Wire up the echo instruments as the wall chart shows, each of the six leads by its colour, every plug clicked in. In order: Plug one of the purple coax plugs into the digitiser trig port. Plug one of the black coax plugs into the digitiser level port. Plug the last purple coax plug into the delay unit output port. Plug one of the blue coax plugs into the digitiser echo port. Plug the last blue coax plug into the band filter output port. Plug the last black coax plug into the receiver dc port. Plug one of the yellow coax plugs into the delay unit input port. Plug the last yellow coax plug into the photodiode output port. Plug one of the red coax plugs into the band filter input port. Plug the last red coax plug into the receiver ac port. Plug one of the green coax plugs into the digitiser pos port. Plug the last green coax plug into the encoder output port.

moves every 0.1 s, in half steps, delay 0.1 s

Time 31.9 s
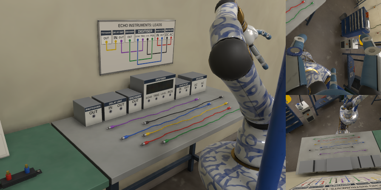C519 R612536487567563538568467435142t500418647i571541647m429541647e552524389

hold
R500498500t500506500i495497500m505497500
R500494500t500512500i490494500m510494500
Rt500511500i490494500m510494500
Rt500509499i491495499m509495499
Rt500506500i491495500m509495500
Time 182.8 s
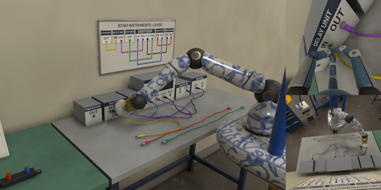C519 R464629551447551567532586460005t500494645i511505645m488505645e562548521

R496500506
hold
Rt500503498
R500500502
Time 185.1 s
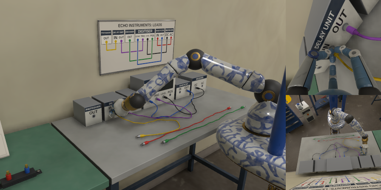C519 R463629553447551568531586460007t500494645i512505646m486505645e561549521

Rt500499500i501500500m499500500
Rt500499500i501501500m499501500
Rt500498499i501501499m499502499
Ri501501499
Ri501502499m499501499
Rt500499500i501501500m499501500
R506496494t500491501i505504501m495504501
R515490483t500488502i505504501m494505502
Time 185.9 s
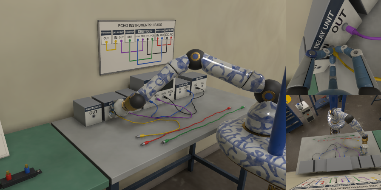C519 R464629552447551568531586460014t500489644i515507645m483507645e562548521

R523476475500498500500t500489502i505504501m496504502
R527460469500492500500i503503501m499502501
R534446464500486500500t500497501
R544436460500478500500
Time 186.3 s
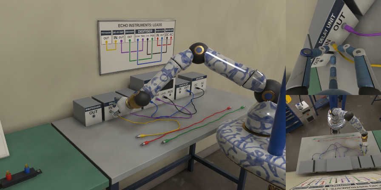C519 R469621545443551564533586462029t500478646i519511647m480511646e567537521

R550444460500472498500e561420515
R558464461498468496500t500499500
R562484463498466496500
R564496463498464496500
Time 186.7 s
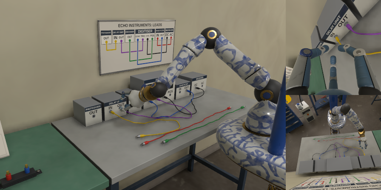C519 R481612536430552549542586471030t500477646i520511647m480511646e580522524

R564502463498464496500
R564506465498464496500
R564508465498464496500
R566506465498464496500
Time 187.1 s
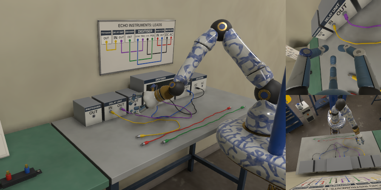C519 R495613527421554529551584482030t500477646i520511647m480511646e592515529

R564506465498464496500
R562506465498464496500
R558510465498464496500
R556516465500464496500
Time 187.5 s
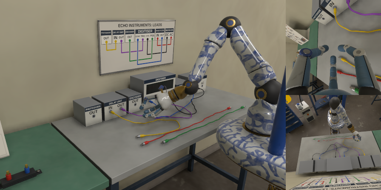C519 R509615519418556507556583496030t500477646i520511647m480511646e603513535

R547526468500464496500
R529540471498466498500
R509552478498470498500
R491558488500478498500
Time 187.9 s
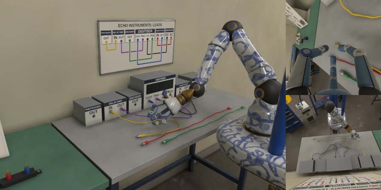C519 R515623512420558487557581510030t500477646i520511647m480511646e607522547

R484550493500486500500
R484538495500492500500e477540519
R490524498500496500500e484522509
R496510500500498500500e494510504
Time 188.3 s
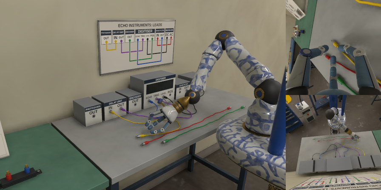C519 R512631510421558481556581514030t500477646i520511647m480511646e602531552

Re500502502
hold
hold
R498500500
R494500498500498500500
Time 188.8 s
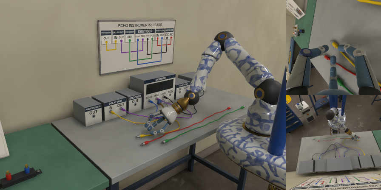C519 R512632511421558481556581514030t500477646i520511647m480511646e602531552

R490500498500496500500
R488498499500496500500
R490500498
R490500498498498500500
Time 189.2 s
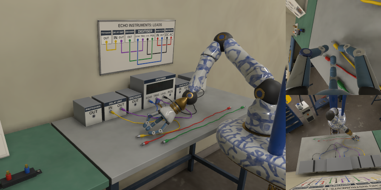C519 R510632510421558479556581515030t500477646i520511647m480511646e601532553

R490500498498496500500
R490500498500496500500
R490502498
R490504498500498500500
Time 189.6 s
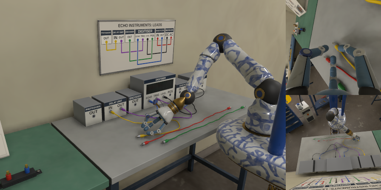C519 R507632510422558477556581516030t500477646i520511647m480511646e600534553

R490504498
R492506498500498500500
R494508496
R494508498
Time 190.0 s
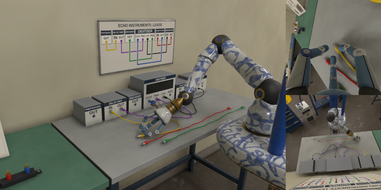C519 R505633509422558476555581517030t500477646i520511647m480511646e599536554

R494508498
R494508498
R496508498
R498506498
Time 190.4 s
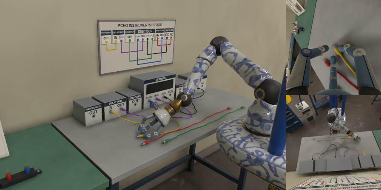C519 R504635509422558476556581517030t500477646i520511647m480511646e597538554

R500506500
R500508500
R500508500
R500506500
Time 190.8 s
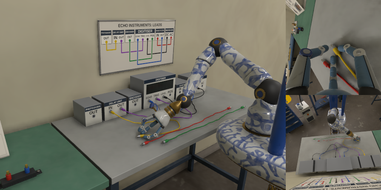C519 R504637509422558476555581517030t500477646i520511647m480511646e596539554

R500506500
R500508500m500501500
R500500500t500504500i495498500m504499500
Rm504500501
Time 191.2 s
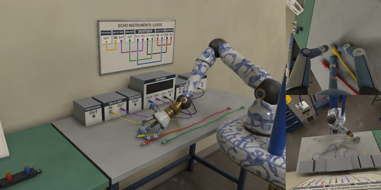C519 R504638509422558476555582517028t500478646i519510647m481510646e596540555

Rt500504500
Ri498499499m502500499
Rt500503499i495498498m504498498
Rt500503499i496498498m504498498
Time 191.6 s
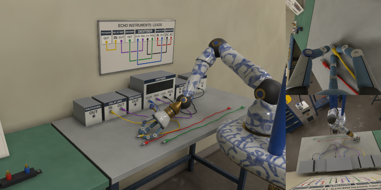C519 R504638509422558476555581517019t500482646i514508646m485509646e596540555

Rt500503499i496498499
R500502500t500506498i493496497m508496497
R500506500t500510495i487492492m513492492
R500506500t500507497i488494494m512494494
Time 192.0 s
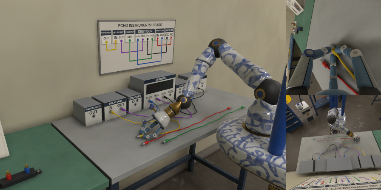C519 R504638509422558476555582517009t500489644i512504644m487506645e596540555

Rt500507497i486494492m514494492
Rt500504498i486496493m514495493
Ri486496492
hold
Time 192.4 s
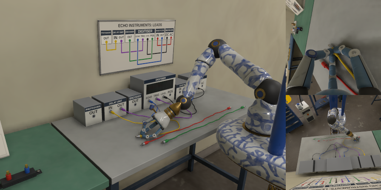C519 R504639509422558476555582517004t500493642i511502644m489502643e596541555

hold
Rt500502499i490498495m510498495
Rt500501500i497499499m503499499
Rt500499500i501500500m499500500
R504496500t500499500i501501500m499501500
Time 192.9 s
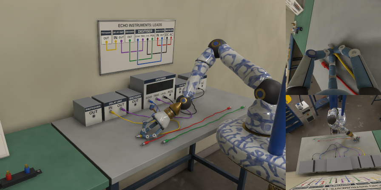C519 R504639509422558476555581517005t500492642i511501644m488502644e596541555

R508490502t500498500i502502500m498502500
R510484504t500497500i502502500m498502500
R514480505t500493501i505504501m495504501
R520480507t500491503i506506502m495505502
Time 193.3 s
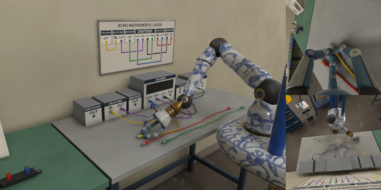C519 R506636509422558476556581517010t500490642i513503644m486504644e599538555

R524482507t500491503i505506502m496505502
R522486509t500493503i503505502m497504502
R518490507t500495502i502503501m498503501
R514494503
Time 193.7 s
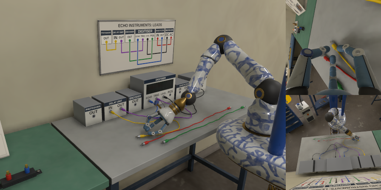C519 R511633511422558476555581517026t500479646i519510646m481509646e604535556

R510496502i501501500
R504496502
Rm500501500
Ri500501500
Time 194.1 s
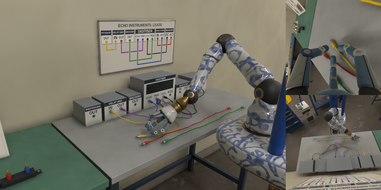C519 R512632511422558476555581517029t500478647i520511646m480511646e606534556

hold
hold
hold
hold
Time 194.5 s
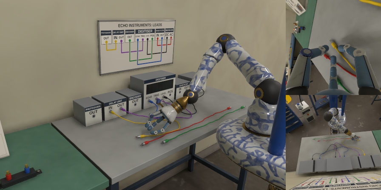C519 R512632511422558476555581517029t500478647i520511646m480511646e606534556

hold
R498500498
R494500496
R492500496500502500500
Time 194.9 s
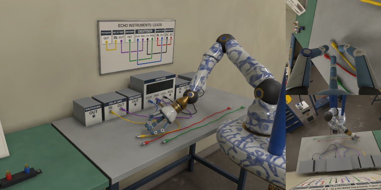C519 R512632511422558476555581517029t500478647i520512646m480511646e605534556

R492500494
R490500494500502500500
R490500496
R492500496500502500500
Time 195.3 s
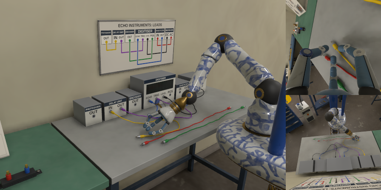C519 R510632510422558477556581516029t500478647i520512646m480511646e603534555

R492498494
R490500494500502498500
R490500494
R492502496502502500500
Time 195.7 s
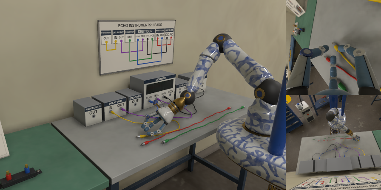C519 R507632509422559478557581515029t500478647i520512646m480511646e600534553

R492504496
R492504496
R494506498
R494508498
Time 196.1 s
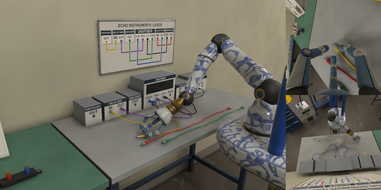C519 R506633508422559479557581516029t500478647i520512646m480511646e598534552

R494508498
R494508498
R494506498
R496506498
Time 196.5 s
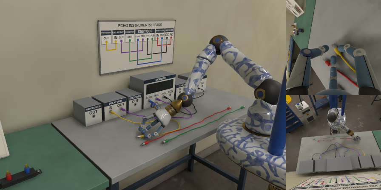C519 R504635508422559479557581516029t500478647i520512646m480511646e596536552

R500508500
R500508500
R500508500
R502508500e494504498
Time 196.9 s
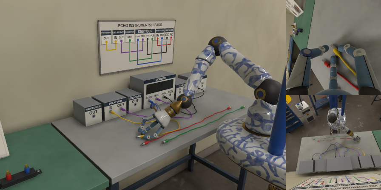C519 R504637508422559479557581516029t500478647i520512646m480511646e595538553

R502508500e494502498
R500508498
R500498500
hold
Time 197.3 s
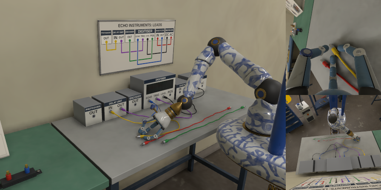C519 R504638508422559479557581516028t500478647i520510646m481510646e594538552

Rm499502501
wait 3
R500504498t500502500i499499500m501500501
R500508498498502502500t500505500i496498500m504498500
R500510500
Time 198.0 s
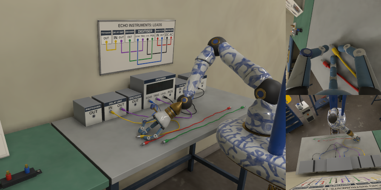C519 R504638508422558479556581515027t500478647i519510646m482509646e594539553

R498510500t500505500i496499500m504499500
R498508500t500505500i496500501m504500501
Ri496501501
Rt500502499i497502500m503502500
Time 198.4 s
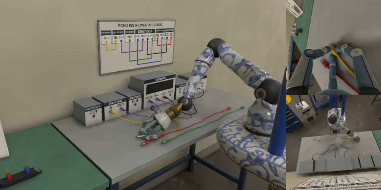C519 R504639508421558479556582514014t500485647i515505646m486504646e594540553

Rt500506497i493499497m508499497
Rt500510495i487496493m514496493
Rt500513494i482493490m518493490
R500502500t500509495m517494490
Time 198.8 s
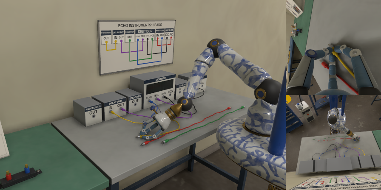C519 R504639508421558479556582514007t500491644i513504645m488503645e594540553

hold
hold
R502486502
R504468502
R506448506500504500500i483495490
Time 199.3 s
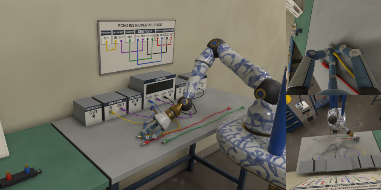C519 R504637508421558479556582514006t500492643i512503645m488503645e596537553

R509434512500510500500m517495490
R503422518500518500500
R493418522498524500500t500506497
R473436523494530500500e501438440
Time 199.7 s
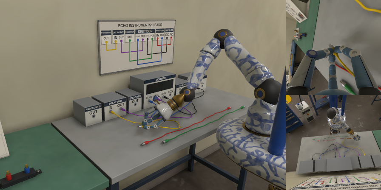C519 R505622511420558487557582509005t500492643i512503645m488503645e602522544

R453460520492534500500
R439480515492534502500
R433490513492534502500
R429496513492534502500i482495490m518495490
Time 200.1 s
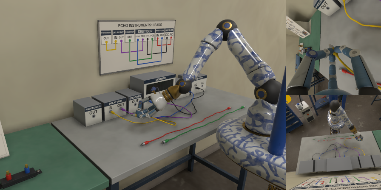C519 R495615516418557503556582489005t500492643i512503645m488503645e594517534

R429500513492536504500
R429502513492536504500
R429502513492534504500
R426502511492534504500
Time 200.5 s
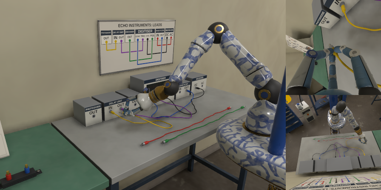C519 R479614520419556520549582470005t500492643i512504645m489503645e581522526

R427504513494536504500
R429508513494536506500
R429516515492534506500
R431530517492532506500m518496489
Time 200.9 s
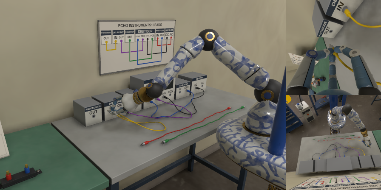C519 R463615523425555537536581453005t500492643i512504645m489503645e569531518

R437542521494530506500
R451550520494524506500
R465550518496518506500
R477542513498512504500t500505497i482496490
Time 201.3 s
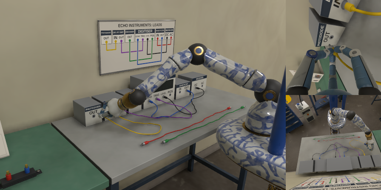C519 R451624528432554549522579443005t500493643i512504645m489503645e559547514

R484532509498508502500
R492518504i481496490
hold
hold
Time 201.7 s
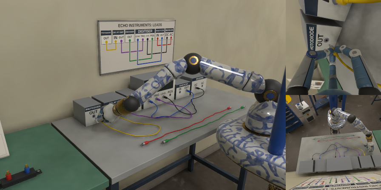C519 R448630530433554551518578440005t500493643i512504645m488504645e557552513

hold
R498500502502502502500i481495489m519496489
R498498506502504502500
R496498506502504502500
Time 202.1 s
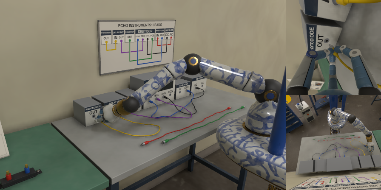C519 R448629530434553553516579441005t500493643i512504645m489504645e557553513

R496498506502504504500t500504498
R496498506502504504500
R496498506502502502500
R494500506
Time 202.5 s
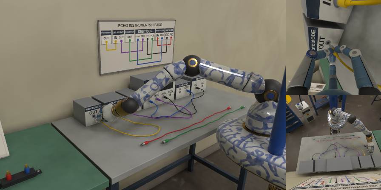C519 R447629532434551555513580442005t500493643i512504645m489504645e556555512

R494500506
R494498506
R496498506
R496500506
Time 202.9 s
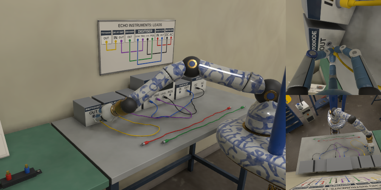C519 R446629533434551555513580442005t500493643i512504645m489504645e556556512

R496500506
R496500506i480496489
R496498506
R496498504
